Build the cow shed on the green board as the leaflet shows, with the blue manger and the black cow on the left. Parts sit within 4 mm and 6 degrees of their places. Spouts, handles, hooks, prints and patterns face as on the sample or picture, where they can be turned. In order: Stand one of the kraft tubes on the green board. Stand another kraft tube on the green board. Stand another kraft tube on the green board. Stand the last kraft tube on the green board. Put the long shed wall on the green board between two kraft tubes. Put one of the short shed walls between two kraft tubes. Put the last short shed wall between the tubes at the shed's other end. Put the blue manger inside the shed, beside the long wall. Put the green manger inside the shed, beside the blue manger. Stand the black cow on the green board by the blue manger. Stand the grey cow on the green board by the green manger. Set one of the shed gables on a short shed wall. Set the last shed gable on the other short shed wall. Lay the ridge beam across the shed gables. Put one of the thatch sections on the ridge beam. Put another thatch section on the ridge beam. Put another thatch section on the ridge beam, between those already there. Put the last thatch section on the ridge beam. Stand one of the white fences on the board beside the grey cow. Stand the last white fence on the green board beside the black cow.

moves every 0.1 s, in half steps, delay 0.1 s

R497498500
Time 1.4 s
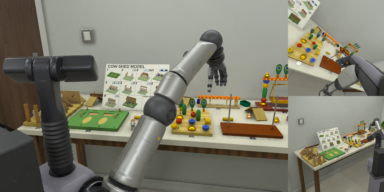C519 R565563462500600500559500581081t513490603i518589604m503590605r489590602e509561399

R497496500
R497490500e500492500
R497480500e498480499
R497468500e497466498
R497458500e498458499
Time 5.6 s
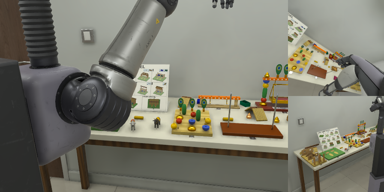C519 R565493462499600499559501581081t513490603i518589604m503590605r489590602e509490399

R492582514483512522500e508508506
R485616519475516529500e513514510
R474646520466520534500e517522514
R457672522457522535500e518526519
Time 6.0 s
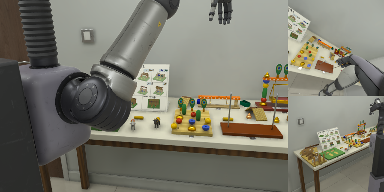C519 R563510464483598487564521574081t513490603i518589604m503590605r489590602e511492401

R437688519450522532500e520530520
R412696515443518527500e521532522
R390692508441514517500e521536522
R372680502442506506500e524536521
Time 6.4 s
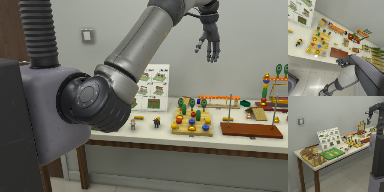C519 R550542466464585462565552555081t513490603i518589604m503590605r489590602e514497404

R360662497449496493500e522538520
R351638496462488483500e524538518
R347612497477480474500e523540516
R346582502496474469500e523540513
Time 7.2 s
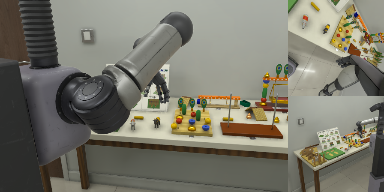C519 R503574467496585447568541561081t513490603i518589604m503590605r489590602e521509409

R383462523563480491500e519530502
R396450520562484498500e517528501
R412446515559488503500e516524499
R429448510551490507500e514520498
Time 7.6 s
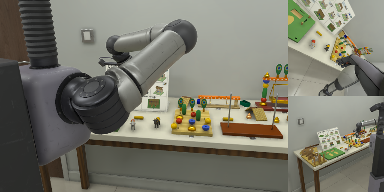C519 R485568472503598480562513577081t513490603i518589604m503590605r489590602e524514410

R445456505539492508500e510514497
R463470502526496505500e507508498
R479482501515498504500
hold
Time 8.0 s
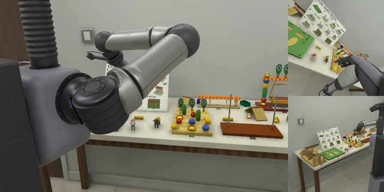C519 R478562473500600499559500581081t513490603i518589604m503590605r489590602e525516409

hold
hold
hold
B501505504
B503514513
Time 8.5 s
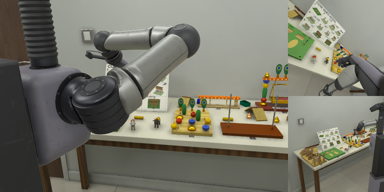C519 R478562474500600500559500581081t513490603i518589604m503590605r489590602e525516410

B506527524
B509539535
B511549543
B511556550
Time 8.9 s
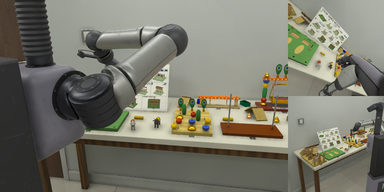C519 R461562486500600500552500585081t513490603i518589604m503590605r489590602e511516430

B512561554
B512564557
B512564558
B512562556
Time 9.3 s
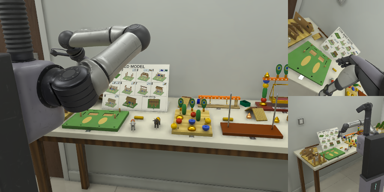C519 R424562509500600500538500593081t513490603i518589604m503590605r489590602e482516461

B511557551
B510549545
B508540537
B507530527
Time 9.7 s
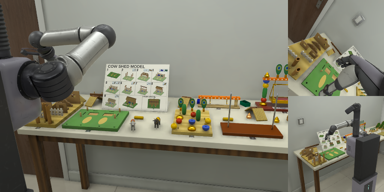C519 R387562523500600500524500597081t513490603i518589604m503590605r489590602e454516483

R505498497 B504518516
hold
hold
hold
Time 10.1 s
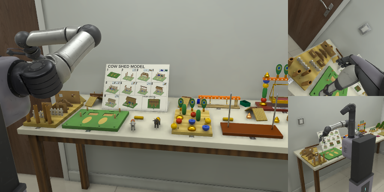C519 R377562526500600500520500598081t513490603i518589604m503590605r489590602e448516487

hold
hold
hold
hold
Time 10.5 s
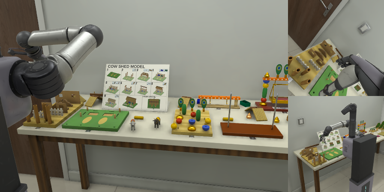C519 R378562526500600500520500598081t513490603i518589604m503590605r489590602e448516487

hold
hold
Rr500497501
Ri501500500m501500500r500480500
Ri502500500r501451484
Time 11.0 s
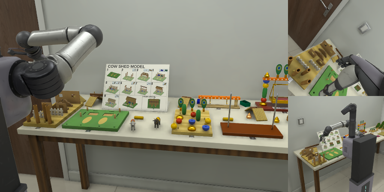C519 R378562525500600500520500598081t513490603i518589604m503590605r489588603e448516487

Rm502500500r502449462
Rr502467457
Rr501490472
Rr501498489
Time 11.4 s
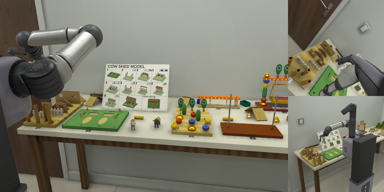C519 R378562525500600500520500598081t513490603i520589604m505590605r491534564e448516487

Rr500500495
R498506499t500505501i500492501m500494500r500501496
R502524497t500512501i500485501m500488500r500501497
R504548495m500488500
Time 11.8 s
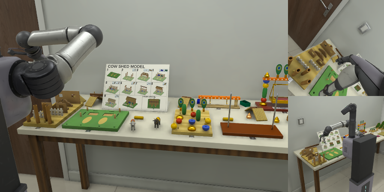C519 R378562525500600500520500598080t513492604i520584605m505586605r491534557e448516487

R506572495t500512500i500489500m500488500
R506582495t500512500i500489500m500488500e506538512
R505574497t500513500i500488500m500488500e503536512
R502556497t500512500i500495500m500488500e500530510
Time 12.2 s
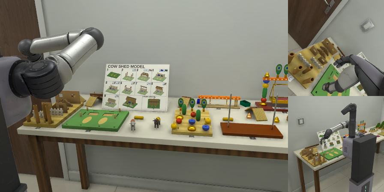C519 R379574525500600500520500598049t513507604i520568606m505571605r492534556e449521489

Rt500504500i500495500m500495500
R497514498t500503500m500496500
Rt500499500i500499500
R498500499t501513498i500494499m500493498r500500498
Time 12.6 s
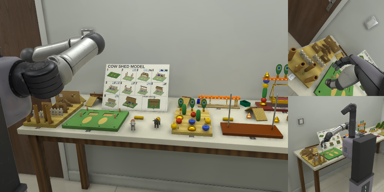C519 R379579525500600500520500598034t513515605i520562605m505562605r492534556e449523489

Rt500501500i500499500m500499500r500500499
Rt500501500
Rr500500501
hold
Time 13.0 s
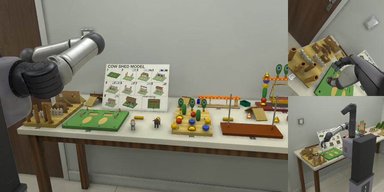C519 R379579525500600500520500598030t513518604i520560605m505561605r492534555e449523489

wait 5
R494516495
R489536494
R485558491
R485568491501502498500e478534518
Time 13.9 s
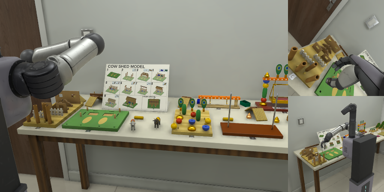C519 R379583524500600500520500598030t513518604i520561605m505561605r492534555e448525490

R488562493
R492550497
R497530498500500500500
hold
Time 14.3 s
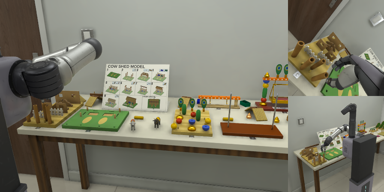C519 R377593523500600500521500598030t513518604i520561605m505561605r492534555e445529493

hold
hold
hold
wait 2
R500512500
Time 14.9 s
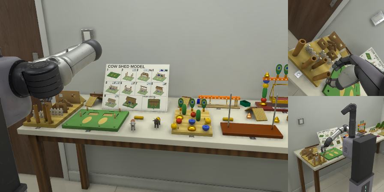C519 R377594523500600500520500598030t513518604i520561605m505561605r492534555e445530493

R499526502500498500500
R499538502
R499542502
R500536500
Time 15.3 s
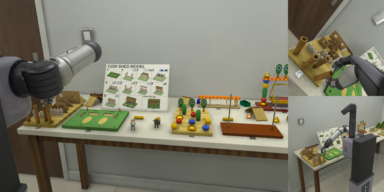C519 R377599524500600500520500598030t513518604i520561605m505561605r492534555e445532493

R500528500
R500516500
hold
hold
